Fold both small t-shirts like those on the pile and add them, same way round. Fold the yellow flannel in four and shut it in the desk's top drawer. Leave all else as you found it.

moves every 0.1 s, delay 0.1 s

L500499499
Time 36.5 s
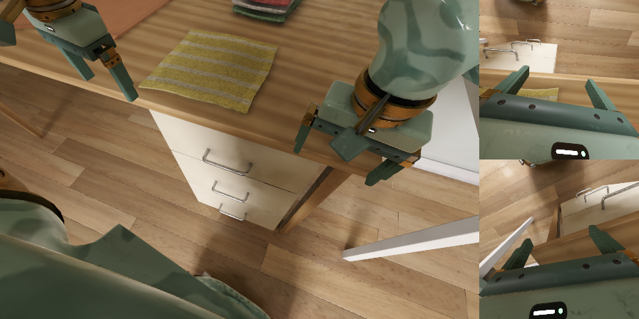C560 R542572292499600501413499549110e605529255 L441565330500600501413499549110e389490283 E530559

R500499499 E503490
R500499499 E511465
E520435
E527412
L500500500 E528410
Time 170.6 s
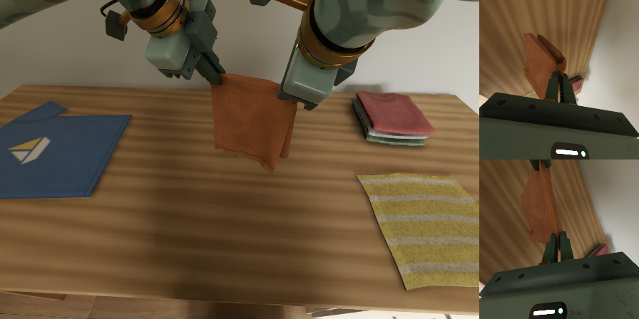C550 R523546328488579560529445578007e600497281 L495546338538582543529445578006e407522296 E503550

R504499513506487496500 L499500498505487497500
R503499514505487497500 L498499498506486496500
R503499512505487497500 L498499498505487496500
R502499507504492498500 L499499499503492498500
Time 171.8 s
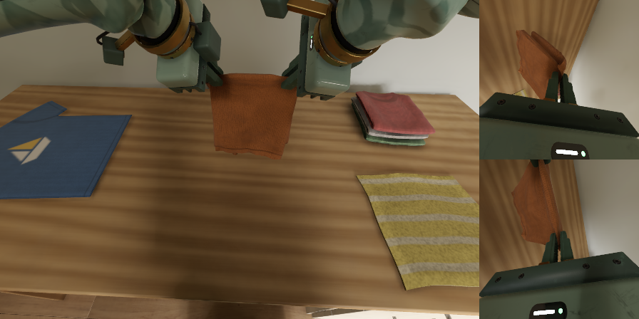C550 R524545335477573564506436576007e607502280 L495546338531574559506436577006e407518295 E503550

hold
hold
hold
hold
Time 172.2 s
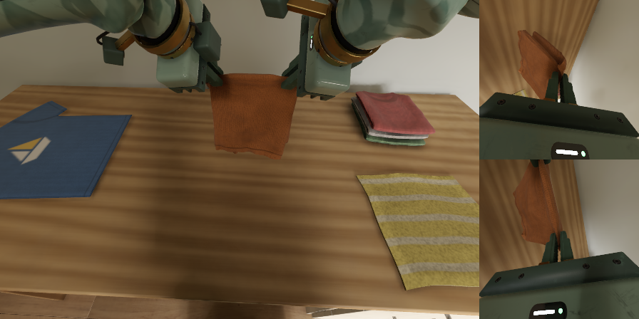C550 R524545335477573564506436576007e607502280 L495546338531574559506436577006e407518295 E503550

hold
hold
hold
hold
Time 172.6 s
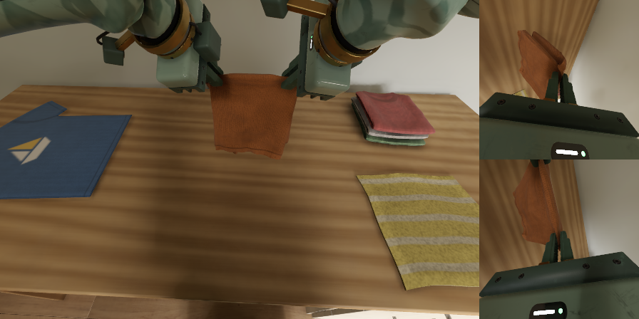C550 R524545335477573564506436576007e607502280 L495546338531574559506436577006e407518295 E503550

hold
hold
hold
hold
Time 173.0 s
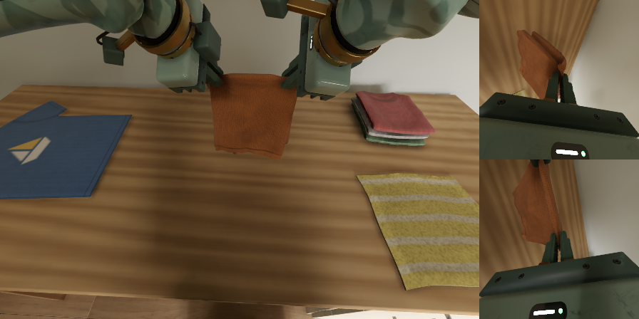C550 R524545335477573564506436576007e607502280 L495546338531574559506436577006e407518295 E503550

hold
hold
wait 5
B500497500
B500489500
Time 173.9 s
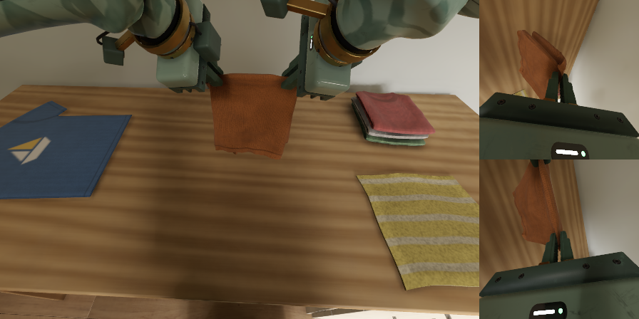C550 R524545335477573564506436576007e607502280 L495546338531574559506436577006e407518295 E503550

B499477500
B499466500
B499457500
B499450501
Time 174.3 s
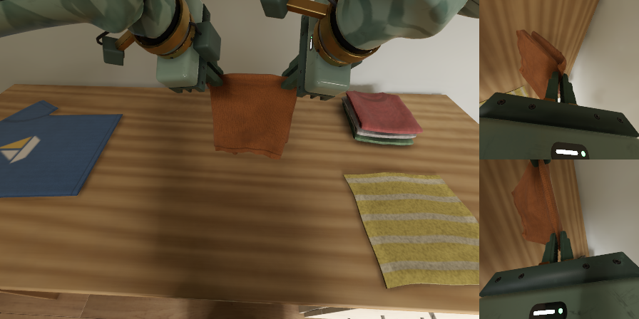C550 R524545335477574564506436576007e605502280 L495546338531574559506436577006e404518295 E503550

B498445501
B498442500
B498442500
B499445500
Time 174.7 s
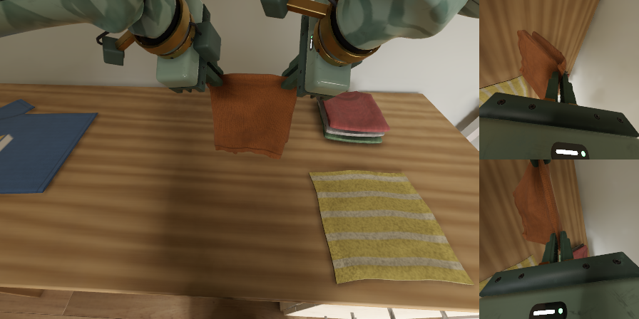C550 R524545335477573564506436576007e604502280 L495546338531574559506436577006e403518295 E503550

R499500500 B499450500
B499455501
B499465501
B499475500
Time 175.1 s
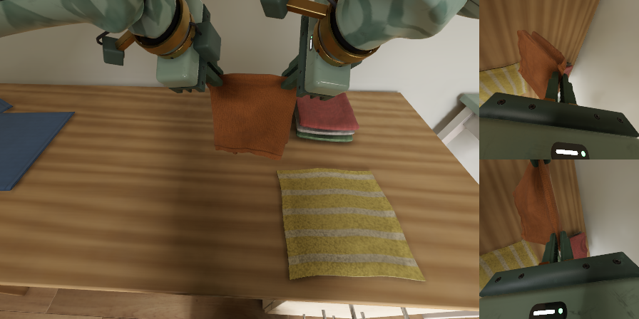C550 R524546336477573564506436576007e604502280 L494546338531574559506436577006e404518295 E503550

B499487499
hold
B500499500
B500498501
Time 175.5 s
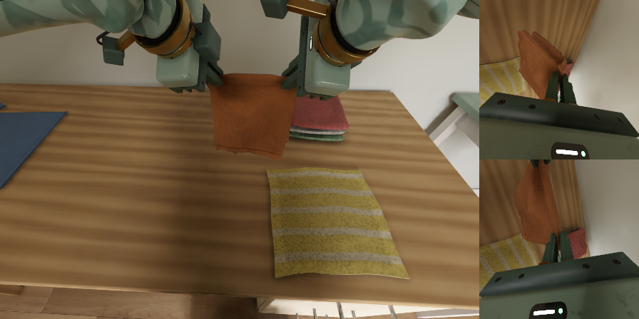C550 R524545336477573564506436576007e607502280 L495546338531574559506436577006e407518295 E503550

B500497500
B500496500
B500495500
B500494500
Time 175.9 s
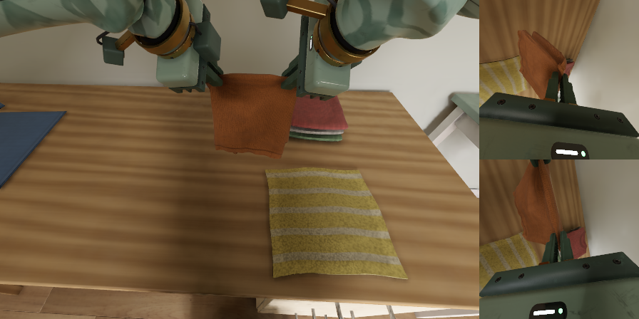C550 R524545336477573564506436576007e607502280 L495546338531574559506436577006e406518295 E503550

B500493500
B500492500
B500492500
B500491500
